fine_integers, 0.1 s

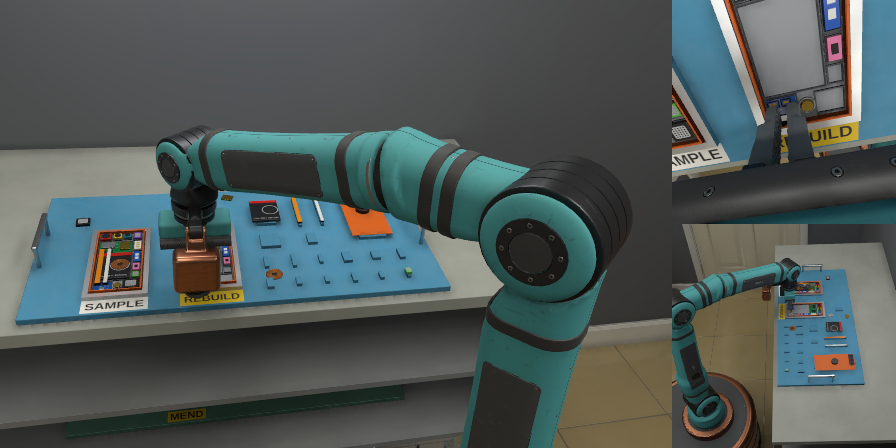R 469 391 30, 0 0 -100, 7 -100 0, 8. Camera -384 334 710, 82 -17 -55, -15 -99 8
46865,39147,3007,-31354,-1045,28,826

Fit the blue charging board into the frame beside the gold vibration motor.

46857,39140,2998,-31353,-1048,37,1126
